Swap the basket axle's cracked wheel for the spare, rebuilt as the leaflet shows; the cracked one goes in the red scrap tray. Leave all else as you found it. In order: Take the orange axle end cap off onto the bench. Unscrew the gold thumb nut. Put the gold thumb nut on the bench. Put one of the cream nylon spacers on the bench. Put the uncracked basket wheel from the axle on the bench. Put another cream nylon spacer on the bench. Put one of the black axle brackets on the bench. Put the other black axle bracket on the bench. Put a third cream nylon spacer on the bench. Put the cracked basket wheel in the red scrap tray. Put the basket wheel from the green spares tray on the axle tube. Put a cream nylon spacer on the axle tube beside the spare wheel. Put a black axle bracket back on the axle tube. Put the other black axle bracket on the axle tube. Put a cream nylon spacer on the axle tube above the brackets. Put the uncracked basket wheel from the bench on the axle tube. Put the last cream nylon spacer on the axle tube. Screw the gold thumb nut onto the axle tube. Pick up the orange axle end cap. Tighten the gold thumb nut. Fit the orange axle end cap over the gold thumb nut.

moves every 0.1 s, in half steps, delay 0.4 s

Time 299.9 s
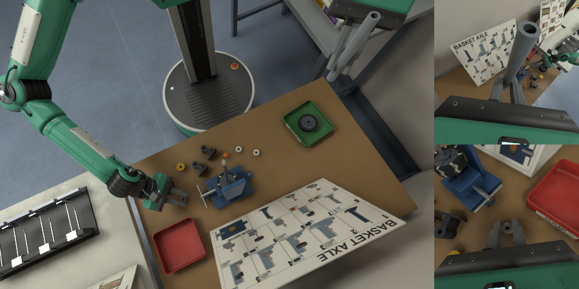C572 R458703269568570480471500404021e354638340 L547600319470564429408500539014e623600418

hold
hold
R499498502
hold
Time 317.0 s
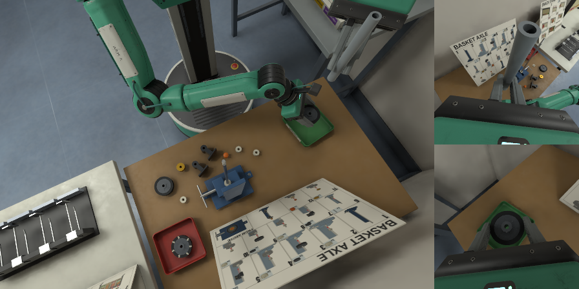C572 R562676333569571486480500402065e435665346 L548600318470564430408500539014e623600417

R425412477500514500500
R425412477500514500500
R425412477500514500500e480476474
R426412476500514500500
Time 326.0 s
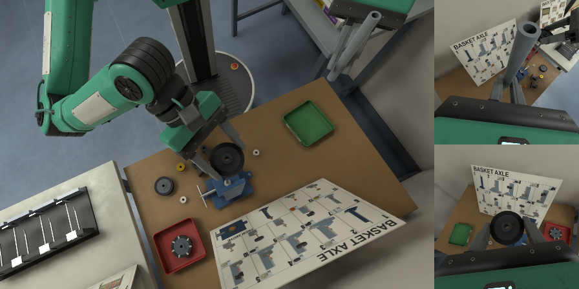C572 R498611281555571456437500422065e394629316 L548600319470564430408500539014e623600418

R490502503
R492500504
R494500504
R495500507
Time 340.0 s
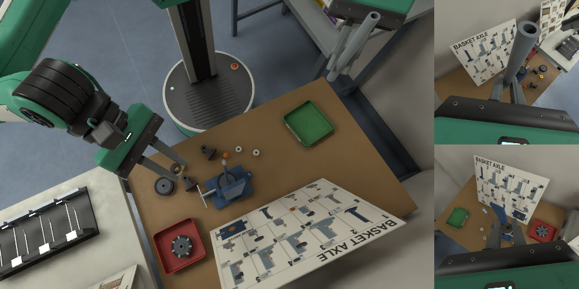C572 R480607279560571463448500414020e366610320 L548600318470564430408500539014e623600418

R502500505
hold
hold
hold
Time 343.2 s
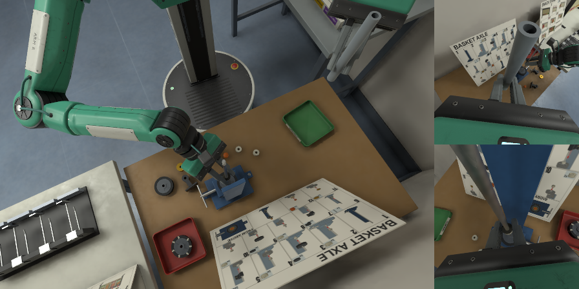C572 R497666281558571459443500418020e375636326 L548600318470564430408500539014e624599418

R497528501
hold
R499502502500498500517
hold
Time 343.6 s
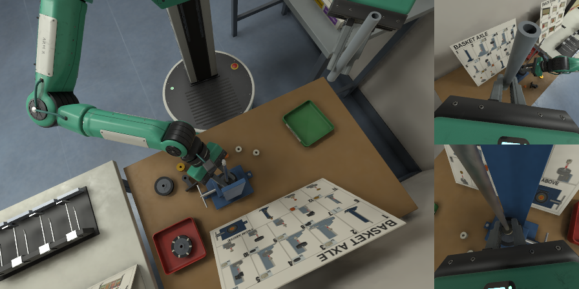C572 R497682281558571459443500418020e375643330 L548600318470564430408500539014e624599418

R497500501
hold
R494496504
R479494516
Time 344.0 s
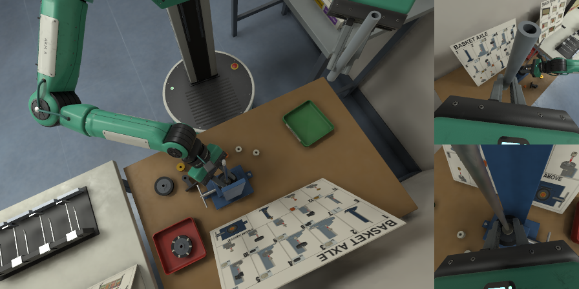C572 R497684281558571460443500418037e375643330 L548600318470564430408500539014e623599418

R459494532500496500500
R437492550500492500500e431476522
R424492564500488500500e415466529
R432496582500480500500e418466534
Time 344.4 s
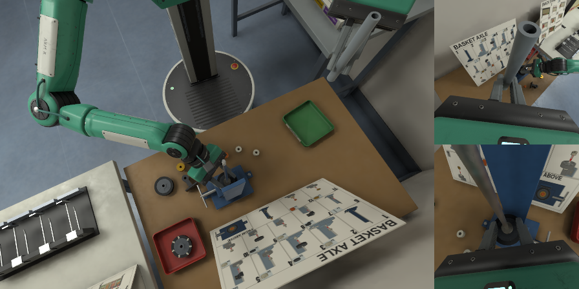C572 R495684282558571460443500418037e373643331 L548600318470564430408500539014e623599418

R449502594500472500500e431468533
R466516600502468501500e447474528
R479530594502468501500e465482521
R489544566500478500500
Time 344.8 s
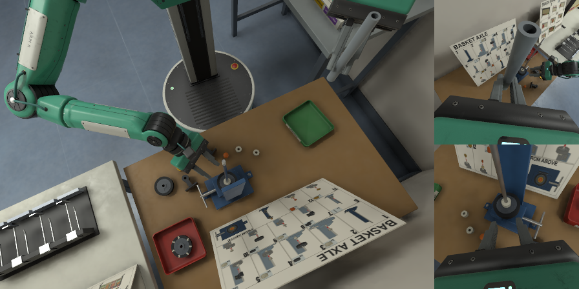C572 R482682292560571464449500414037e361639335 L548600318470564430408500539014e623600418

R495550532501488498500
R498532512
hold
R501498503
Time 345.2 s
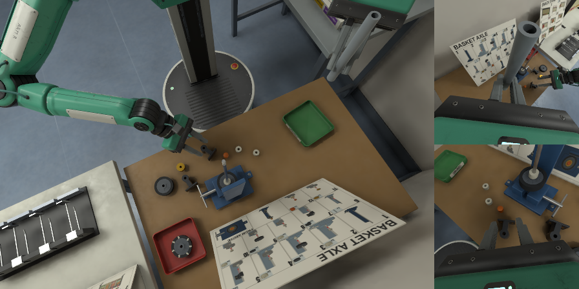C572 R475688313567571478469499405037e348634343 L548600318470564430408500539014e623600418

hold
hold
hold
R500498500
hold
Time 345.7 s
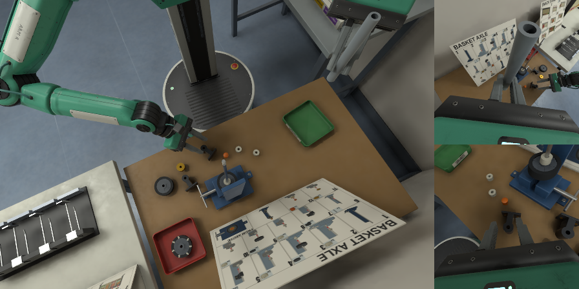C572 R475693314568570480471500404037e348635344 L548600318470564430408500539014e623600418

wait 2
R499510502
R501522503
R501530503
R500530500499500502500
R499530502
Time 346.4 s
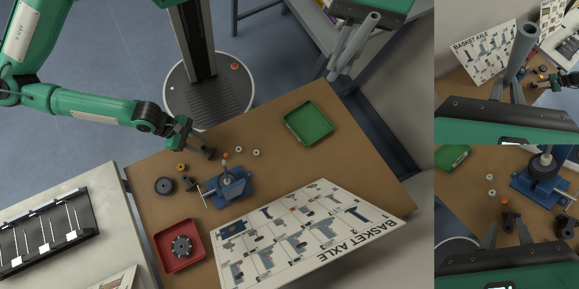C572 R475693314568570480471500404037e348636344 L548600318470564430408500539014e623600418

R499526502
R499514502
hold
hold
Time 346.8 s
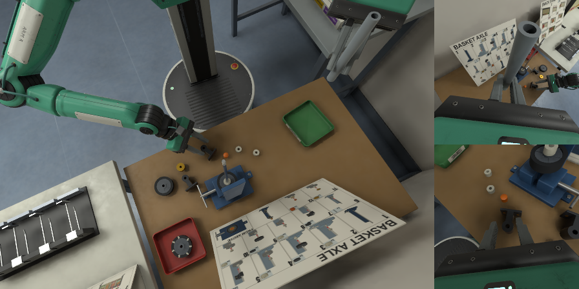C572 R476699314567571480471500404037e350639345 L548600318470564430408500539014e623600418

R499500502500500500475
hold
hold
R499498502
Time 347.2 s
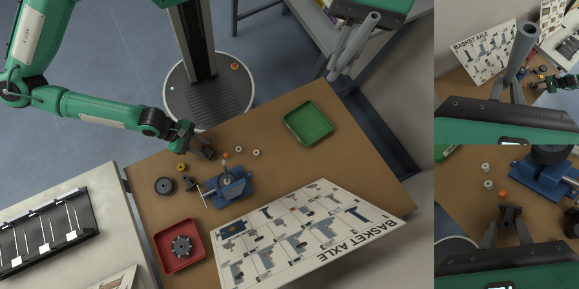C572 R476702314567571480471500404037e350640345 L548600318470564430408500539014e623600418

R499494502
R500474500
R500446500e494476487
R502418501500502500500e491466484
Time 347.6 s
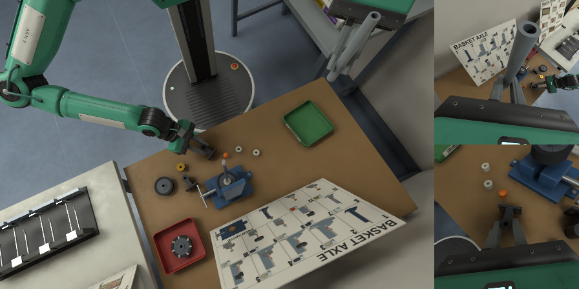C572 R476702314567571480471500404022e350640345 L548600318470564430408500539014e623600418

R502398501500506500500e491464484
R503388497500510500500e491468484
R503388497500514500500e498474482
R502388494500516500500e505474481
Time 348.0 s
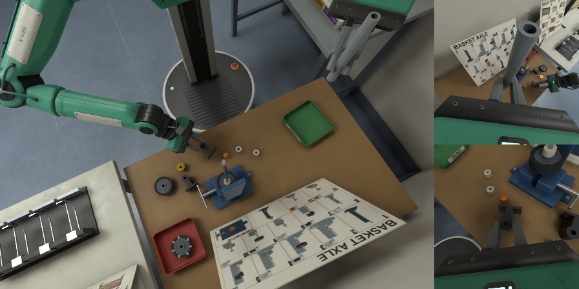C572 R476692314567571479471500404022e349635343 L548600318470564430408500539014e623600418

R504390495498518499500e511476476
R504390495498516499500e514476473
R506388496501516498500e520474469
R504388495501516498500e525472466
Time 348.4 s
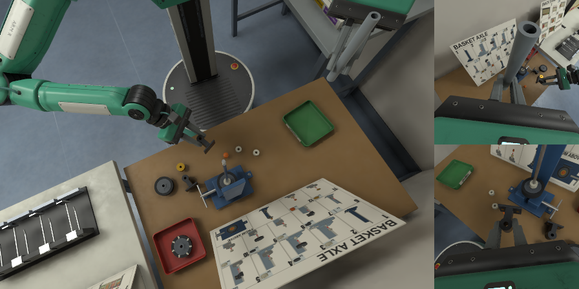C572 R476672313565571474463500407022e348630341 L548600318470564430408500539014e623600418

R504388495498518499500e531468460
R504390495498518499500
R504388495500516500500
R505390493500516500500
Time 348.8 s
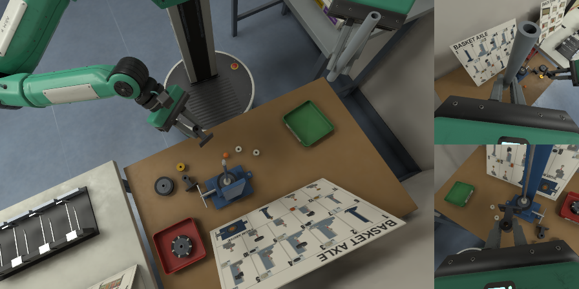C572 R477645311562571466451500413022e351623334 L548600318470564430408500539014e623600418

R507392487500518500500
R512406466500522500500
R517426442500522500500e556460463
R517462436500518500500e539476476
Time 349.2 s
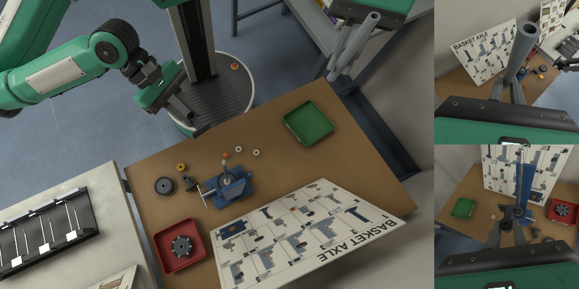C572 R477625310557571459442500419022e357617327 L548600318470564430408500539014e623600418

R513490445498514499500
R505502468
R501500490
hold
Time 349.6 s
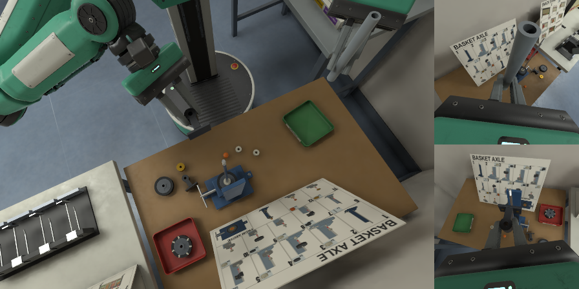C572 R481607301550571451430500428022e368609318 L548600318470564430408500539014e623600418

R499498504
hold
hold
hold
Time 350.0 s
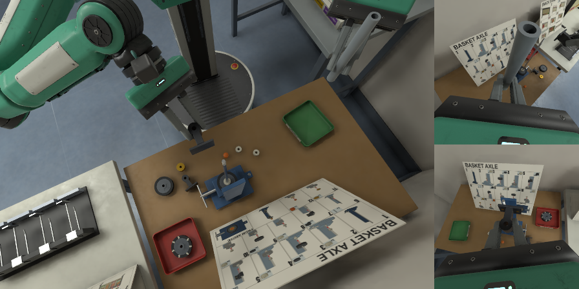C572 R482607295548571448427499432022e372608317 L548600318470564430408500539014e623600418

R497498503
hold
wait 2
R510500491
R523500478
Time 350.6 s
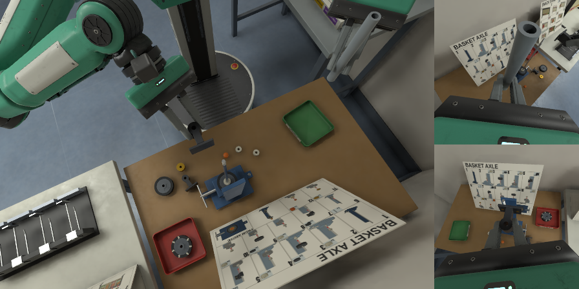C572 R482608295548571448427499431022e371608317 L548600318470564430408500539014e623600418

R532500471
R535500468
R534500465
R533500467
R530500470
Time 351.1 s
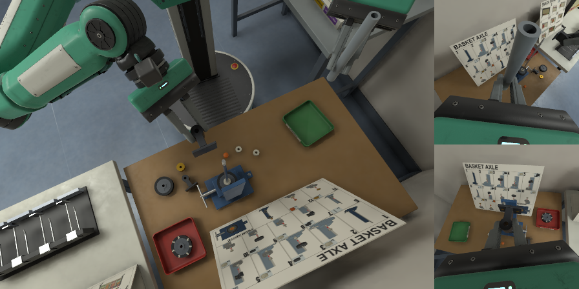C572 R485608292548571449427500431022e375608315 L548600318470564430408500539014e623600418

R526500475
R514504486
R503506497
R497508501501500498500
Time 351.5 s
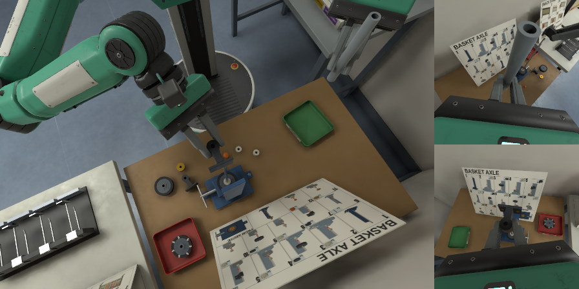C572 R492608285548571449427499431022e381608313 L548600318470564430408500539014e623600418

R497508503
R497510501
R499510502
hold
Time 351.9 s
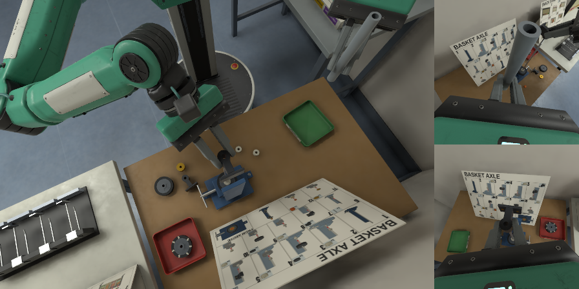C572 R496610282548571448427500431022e384609312 L548600318470564430408500539014e623600418

hold
hold
R499520504 L477500492
R499544504502500501500 L454502479
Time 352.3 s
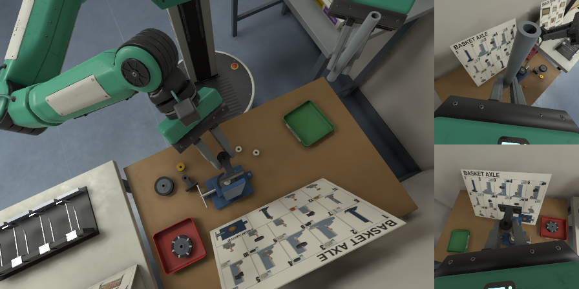C572 R496612281548571449427500432022e384611313 L548600318470564430408500539014e623600418

R497562501 L428506464
R497566503504500501500 L412506454
R499564504500500500500 L404506453
R499564504496500499500 L404506453
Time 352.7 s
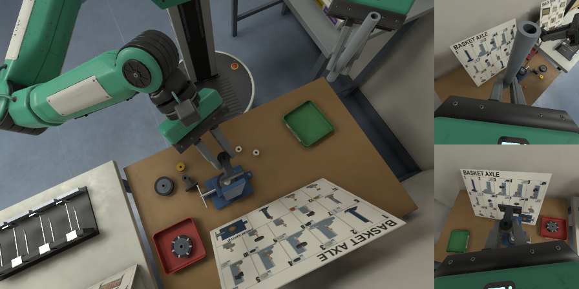C572 R495615282548571448427500432022e383613314 L545600317470564430408500539014e622600412

R499574504 L406506454e436498411
R499586504 L406506454e434496417
R499590504 L406506454e430498422
R499592504 L410508455e426498427
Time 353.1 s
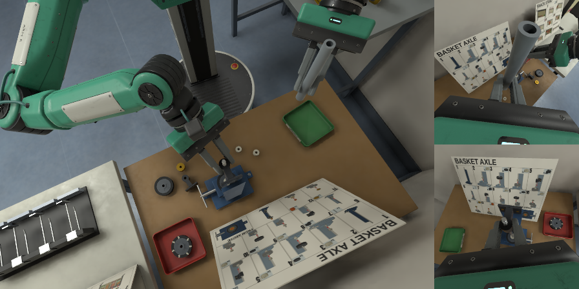C572 R496629281548572449427500432022e380620316 L527602307470565430408500539014e611601392

R499590502 L424504464
R499592502e495536519 L443504475
R499590502 L471500487
R499588502 L492498497
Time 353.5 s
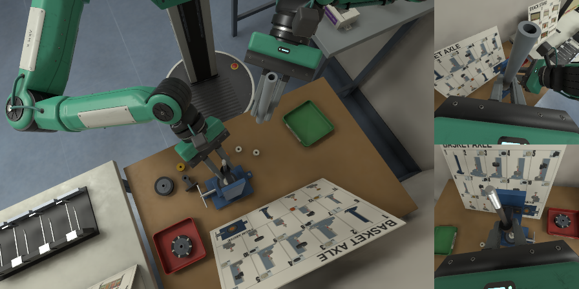C572 R496647282548571449427500432022e378629321 L507604296470565430408500539014e596600375

R499578502
R499562502
R499542502
R499524502
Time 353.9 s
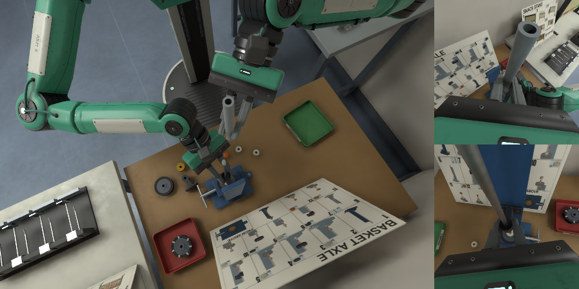C572 R495667281549571449427501432022e377637325 L497605290470564429408500539014e590600370

R499508502
R499500502499500502517
hold
hold
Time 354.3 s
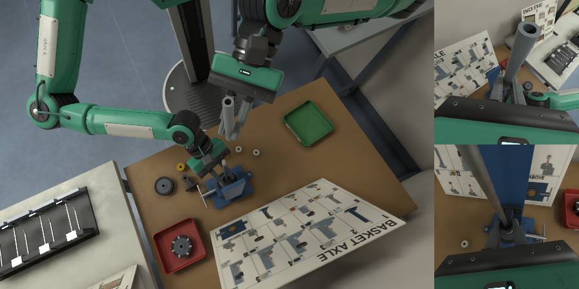C572 R495679281548571449427501432022e377641328 L497605290470564429408500539014e590600370

hold
hold
hold
hold
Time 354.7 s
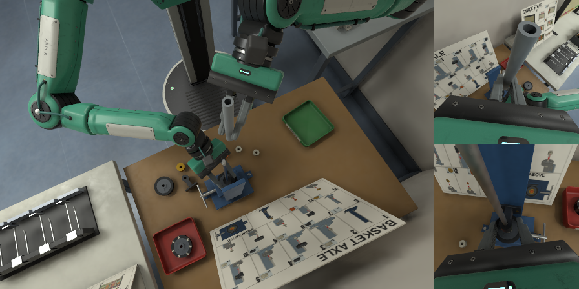C572 R495680281548571449427500432039e377642328 L497605290470564430408500539014e590600370

hold
R498498506
R482496521500498500500
R462494542501498503500e460488511
R439494559503496503500e438480518
R423496561506494506500e425472524
R407508535511490510500e421458525
R400518500514486514500e425444520
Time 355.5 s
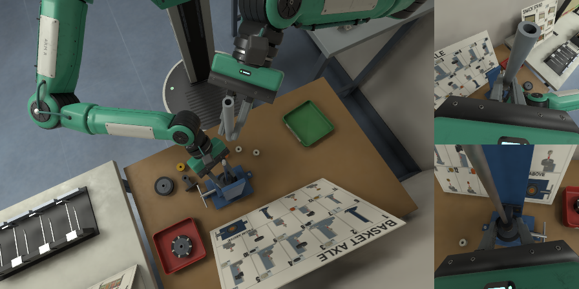C572 R493680284548571449427500431039e373641330 L497605290470564430408500539014e590600370

R403532476515486516500e437446516
R414544467514486515500e457460512
R443554475509490510500e480484508
R472554488
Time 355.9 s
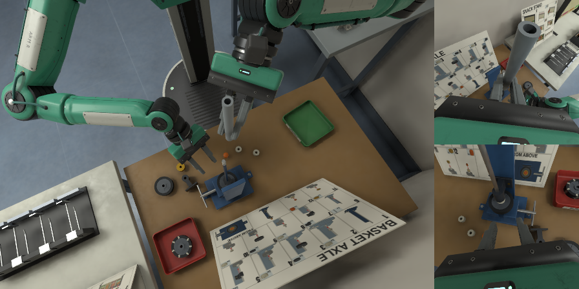C572 R475680293547577456431500427039e356632335 L497605290470564429408500539014e590600370

R492534499501498503500
hold
R501498503
R501498503
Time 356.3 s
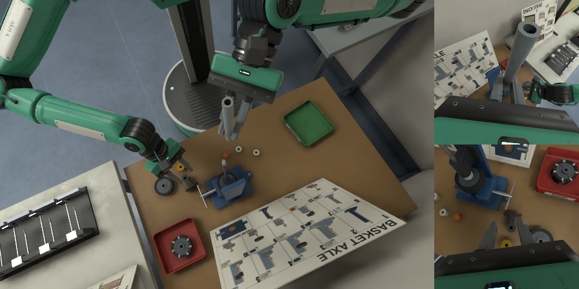C572 R460691287543584466438500422039e350628337 L497605290470564430408500539014e590600370

hold
hold
L503498503
R504498501
L503498503
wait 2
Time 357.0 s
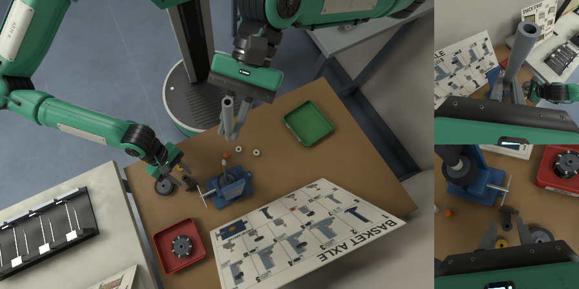C572 R460694287543584466438500421039e350628337 L497605290470564430408500539014e590600370

R501508504 L497498490
R501520504 L493500478
R501528504 L489502466
R499530502 L488500462
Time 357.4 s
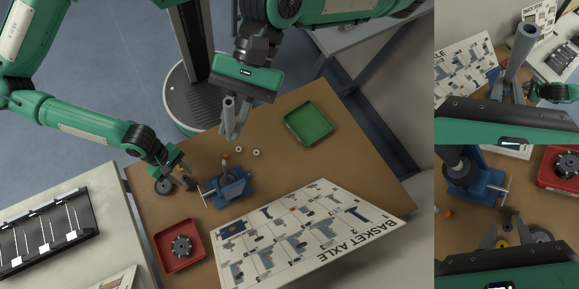C572 R460694286543584466438500421039e351628337 L497605290470564430408500539014e590600370

R501528503 L489500464
R501524504 L491500471
R501512503 L495504485
R501502503500500500473 L499506497
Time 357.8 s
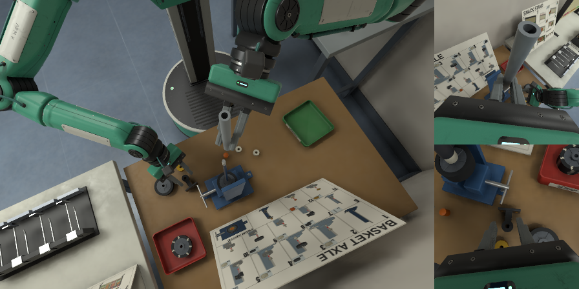C572 R460699287543584466438500421039e351630337 L496605284470565430408500539014e587600368

R501498503 L501508504
L503508503
L501508503
L501508503
